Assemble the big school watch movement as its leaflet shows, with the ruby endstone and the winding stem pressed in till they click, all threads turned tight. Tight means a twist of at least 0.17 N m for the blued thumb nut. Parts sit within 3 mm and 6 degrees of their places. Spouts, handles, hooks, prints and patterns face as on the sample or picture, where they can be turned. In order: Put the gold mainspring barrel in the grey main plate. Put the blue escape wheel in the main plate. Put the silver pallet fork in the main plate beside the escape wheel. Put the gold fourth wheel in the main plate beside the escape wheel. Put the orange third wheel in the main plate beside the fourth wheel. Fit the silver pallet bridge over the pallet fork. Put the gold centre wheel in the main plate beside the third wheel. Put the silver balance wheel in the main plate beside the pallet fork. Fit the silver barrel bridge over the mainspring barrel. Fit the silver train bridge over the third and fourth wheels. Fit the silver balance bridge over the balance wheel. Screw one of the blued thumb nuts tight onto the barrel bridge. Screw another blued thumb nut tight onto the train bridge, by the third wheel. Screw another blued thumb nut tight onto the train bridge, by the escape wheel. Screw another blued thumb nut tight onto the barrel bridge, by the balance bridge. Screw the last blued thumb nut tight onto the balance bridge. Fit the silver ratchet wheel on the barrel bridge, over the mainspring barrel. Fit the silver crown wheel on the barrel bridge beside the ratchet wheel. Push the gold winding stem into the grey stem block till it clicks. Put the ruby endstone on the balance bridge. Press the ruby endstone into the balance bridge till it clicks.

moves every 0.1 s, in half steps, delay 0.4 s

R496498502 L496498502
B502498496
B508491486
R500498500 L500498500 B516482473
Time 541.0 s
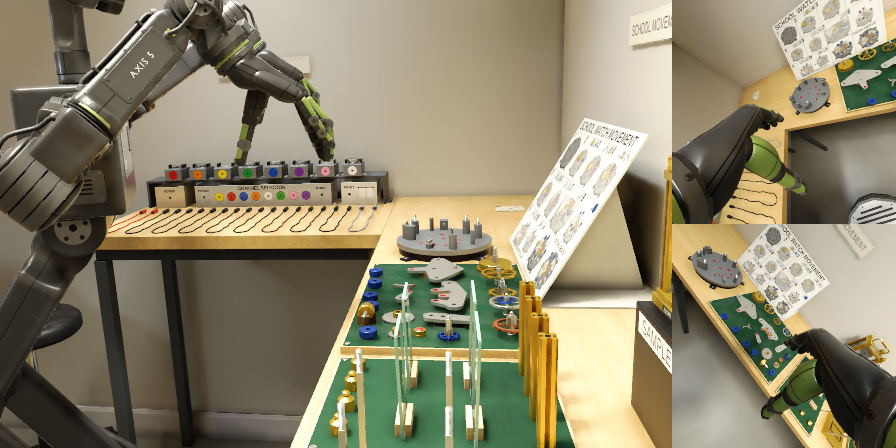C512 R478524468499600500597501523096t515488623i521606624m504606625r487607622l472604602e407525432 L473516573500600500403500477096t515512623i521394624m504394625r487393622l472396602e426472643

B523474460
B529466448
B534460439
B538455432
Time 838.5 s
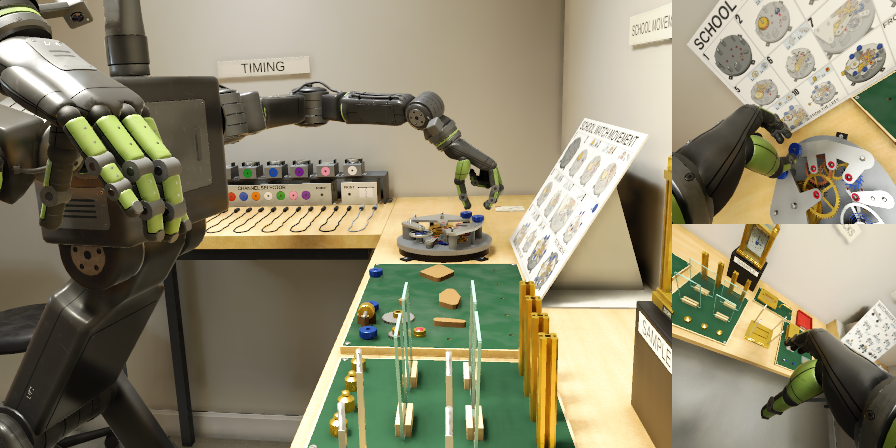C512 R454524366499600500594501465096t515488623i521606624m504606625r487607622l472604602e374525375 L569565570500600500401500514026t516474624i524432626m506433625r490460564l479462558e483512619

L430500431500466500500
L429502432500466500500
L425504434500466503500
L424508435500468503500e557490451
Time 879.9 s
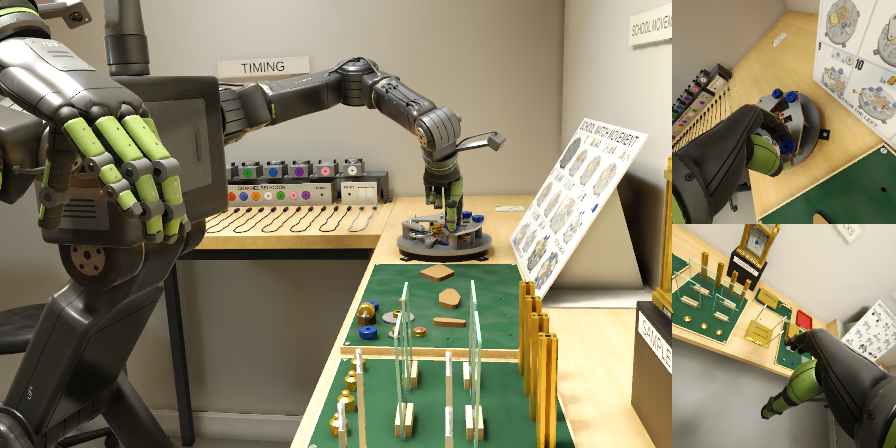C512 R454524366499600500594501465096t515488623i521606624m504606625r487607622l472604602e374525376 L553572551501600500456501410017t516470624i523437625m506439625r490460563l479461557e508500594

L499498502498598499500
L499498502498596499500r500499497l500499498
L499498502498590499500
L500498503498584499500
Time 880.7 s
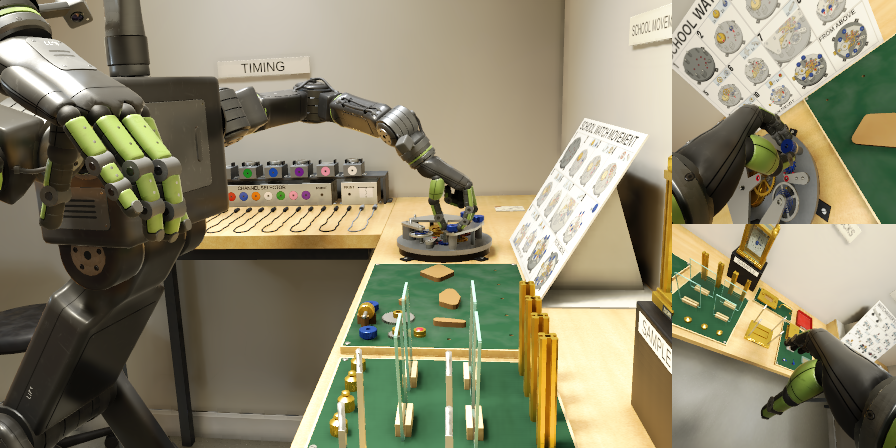C512 R454524366499600500594501465096t515488623i521606624m504606625r487607622l472604602e374525375 L553572552500600500403500524016t515469624i524437625m506438625r491459558l479460552e484510618

L499498502500574500500
L499498502500576500500
L499498502500580500500
L499498502500586500500
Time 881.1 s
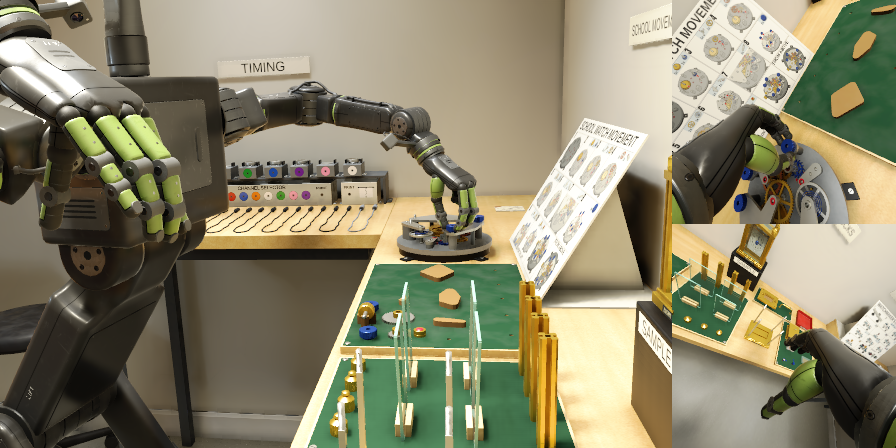C512 R454524366499600500594501465096t515488623i521606624m504606625r487607622l472604602e374525375 L553572552500600501430499572016t515469624i524437625m506438626r490459557l478459552e481512620

L499498502500592500500e562488449
L497498500498596499500
L497498500498598499500
L497498500500600500500e565494424
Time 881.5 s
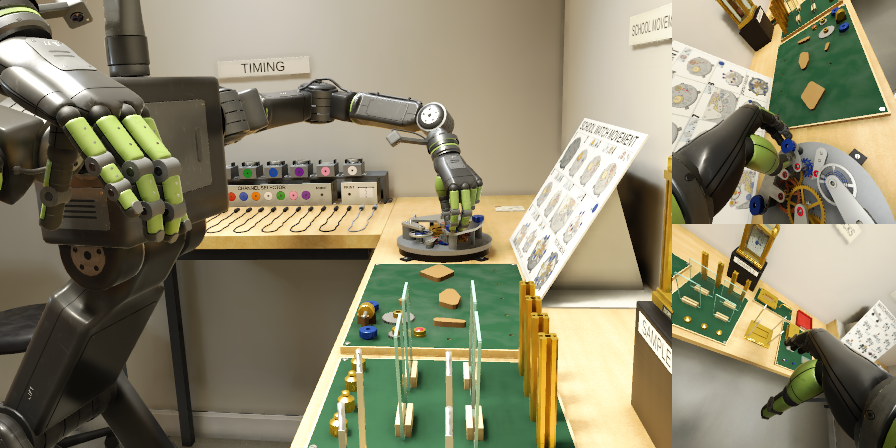C512 R454524366499600500594501465096t515488623i521606624m504606625r487607622l472604602e374525375 L552572552499600501481499598016t515469624i524437625m506438626r490458556l478458551e487510616

L497498500500580500500
L497496500500538500500
L496496502501510498500
hold
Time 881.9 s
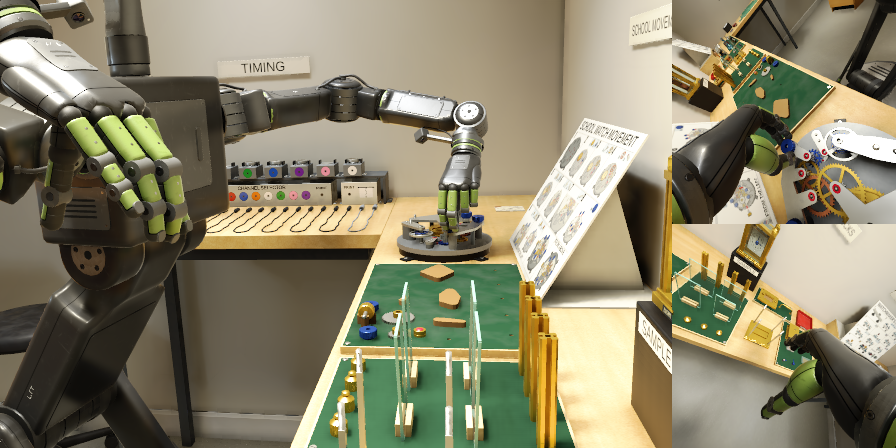C512 R454524366499600500594501465096t515488623i521606624m504606625r487607622l472604602e374525375 L553572552499600500551500586016t515469624i524437625m506438626r490458556l478458551e501509604

hold
L499498502500490500500t499495499i499502500m500503499
L499498502500474500500t501500500i500499500m500501500
L497498503500444500500t500502500i500498500m500498500
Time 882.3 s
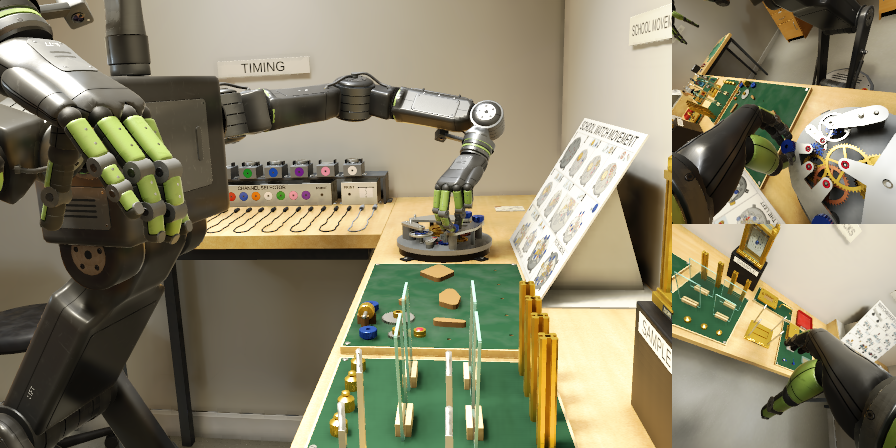C512 R454524366499600500594501465096t515488623i521606624m504606625r487607622l472604602e374525376 L552572552500600501572500570017t514469624i524437625m506438626r490458556l478458551e507508596

L497498503500416500500t501503500i500497500m500497500e451498561
L497498503500404500500
L499498502497404500500
L500498500497408500500i500501500
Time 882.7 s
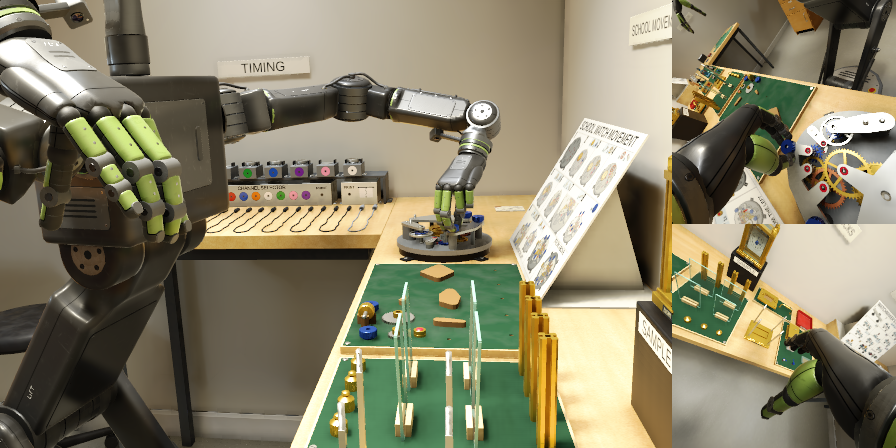C512 R454524366499600500594501465096t515488623i521606624m504606625r487607622l472604602e374525376 L552572552500600501561499579019t514471625i524437625m506437626r490458556l478458551e506509598

L498498499500412500500
L497498500500418500500
L497498500498422499500m500499500r500500501l500500501
L500498500498426499500
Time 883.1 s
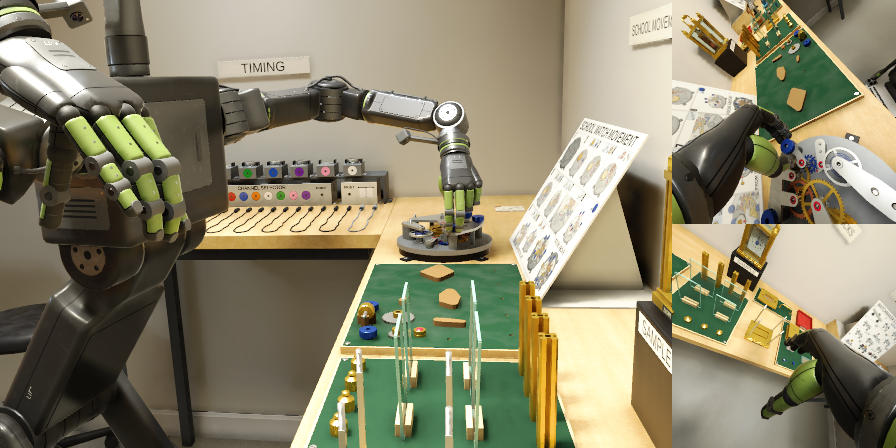C512 R454524366499600500594501465096t515488623i521606624m504606625r487607622l472604602e374525375 L552572552499600501488499599024t515473625i524434625m506434626r490458556l478458551e490510614

L500498500500428500500
L499498502499428502500r500501501l500501501
L500498500499426502500r500500502l500500501
L502498501500422500500r500500502l500500501
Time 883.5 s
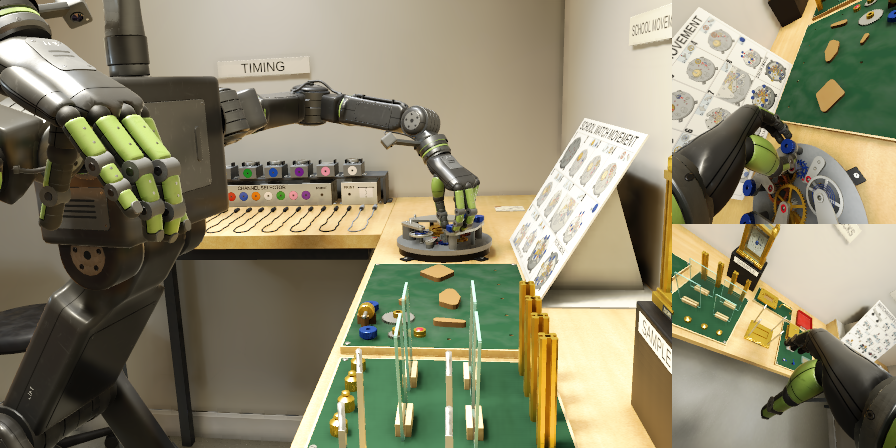C512 R454524366499600500594501465096t515488623i521606624m504606625r487607622l472604602e374525375 L552572552500600501440499580023t515473625i524435625m506434626r490458557l478458551e483511619

L502498501500414500500r500500502l501500501
L502498501500408500500e551482466
L500498500500404500500r500501501
L500498500500402500500l500501501e573474436
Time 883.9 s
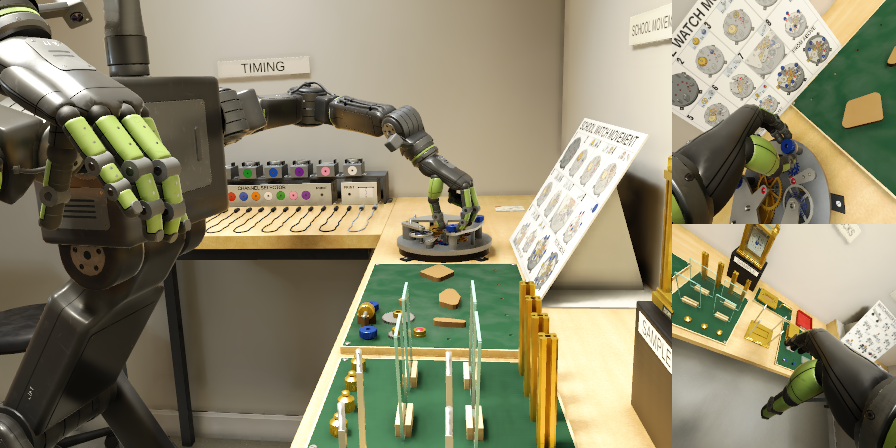C512 R454524366499600500594501465096t515488623i521606624m504606625r487607622l472604602e374525375 L552572552500600500407499537024t515473625i524435625m506433626r490458558l478458553e481512620

L500500500502400501500i500499500m500500499r500501502
L500498503502398501500l500500502
L499498502499398502500r500500502l500500502e563480420
L499500502499398502500r500500502
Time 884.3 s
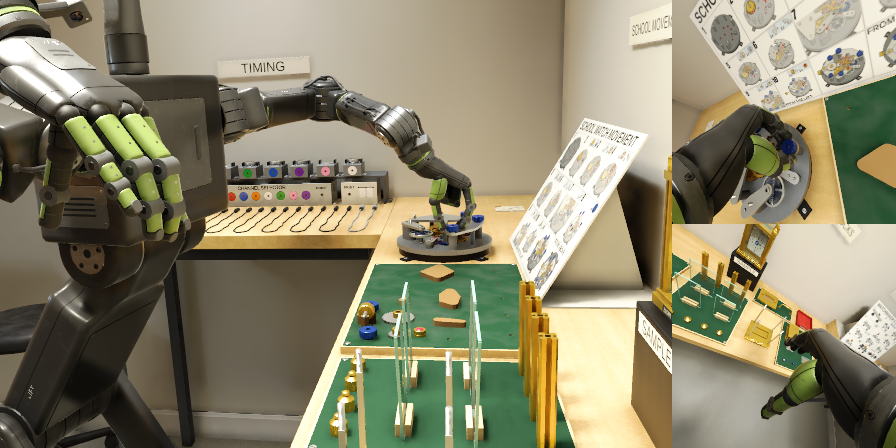C512 R454525366499600500594501465096t515488623i521606624m504606625r487607622l472604602e374525375 L553571551501600499408501461024t515473625i524435625m506433626r490459560l478459554e495508610

L499498502500398503500r500500502l500500501
L497502500500400503500l500500501e536498437
L497500500500400500500e529482439
L499496502500424500500r500500501l500500501
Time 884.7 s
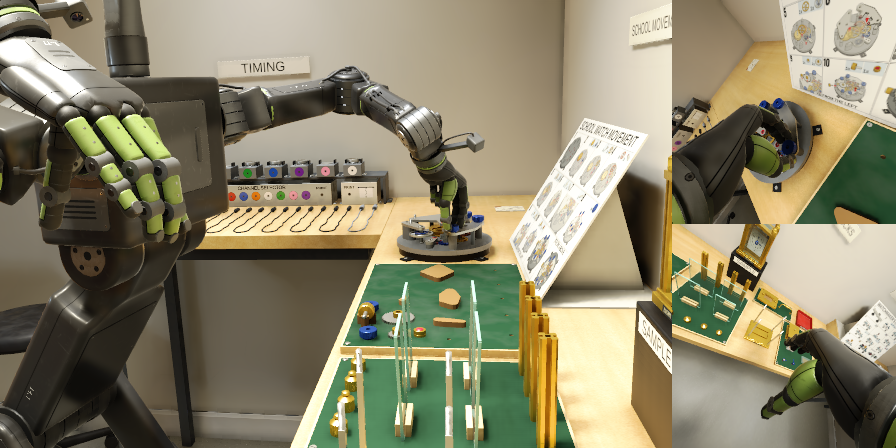C512 R454524366499600500594501465096t515488623i521606624m504606625r487607622l472604602e374525375 L553571551502600500460501408024t515473625i524434625m506433625r490460562l478459556e508504594

L499496502500466500500m501500500r500500502l501502502
Ll501502503
Ll500500501
Lt500498500i500501500m500501500r500500501l500500501
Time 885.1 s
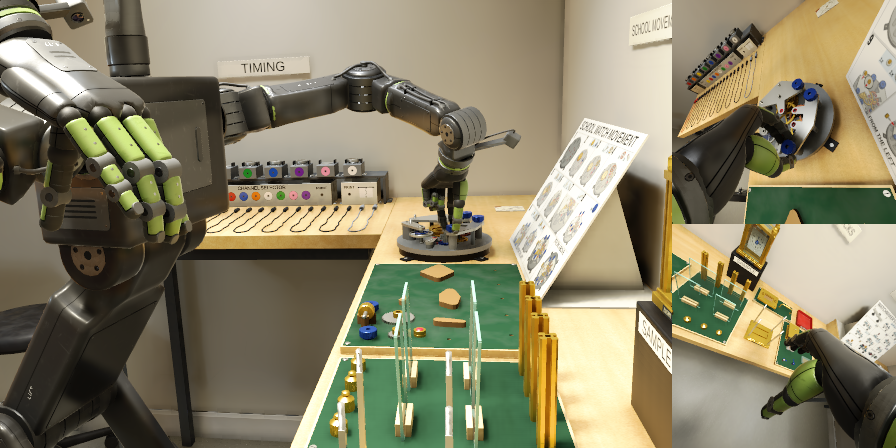C512 R454525366499600500594501465096t515488623i521606624m504606625r487607622l472604602e374525375 L553572551501600501522501403024t515473625i524434625m506433625r490460564l478459557e513503584

Lt500494500i500505500m500505500
L500500503
L499500504500506500500t500499500i500505500m500505500
L497498503500512500500t501497499i500501500m499500500
L497498503498538499500t501491498i499503499m500502499r500500499l501500499
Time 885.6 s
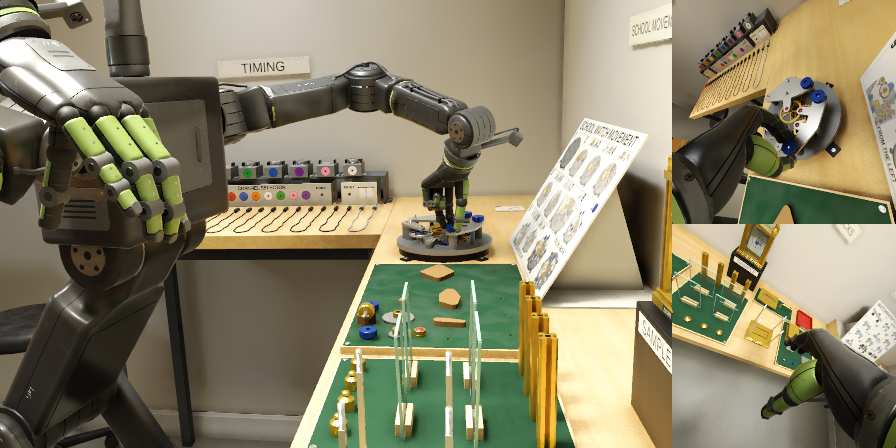C512 R454524366499600500594501465096t515488623i521606624m504606625r487607622l472604602e374525375 L553571551501600501530501405024t515473625i524434625m507434625r490460566l478460559e514503583

L500500503498574499500t501485496i499505498m500504498r500500497l501500497e483484530
L500498503500598500500t501483495i499507498m500506498
L497498503500602500500i499507498r500500497l501500497
L499498504500602500500t501484495r500500497l501500498
